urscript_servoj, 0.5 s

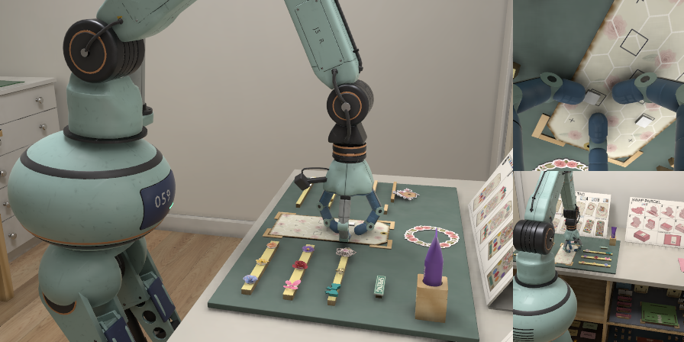R joints 2 44 107 0 23 -92, 467 -15 14, 0 0 -100, -1 100 0, 27, tips 0 -21 132, 19 11 133, -19 11 133. Torso joints 303. Base. Camera 588 -985 446, -28 91 -30, 96 29 -2
servoj([0.0303, 0.7594, 1.8700, 0.0032, 0.4079, -1.6112])
rq_move(206)
set_thumb([0.000, -0.021, 0.132])
set_index([0.019, 0.011, 0.133])
set_middle([-0.019, 0.011, 0.133])
set_torso([0.303])
set_base([0.000, 0.000, 0.0000])

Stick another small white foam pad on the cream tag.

servoj([0.0249, 0.7590, 1.8708, 0.0037, 0.4077, -1.6060])
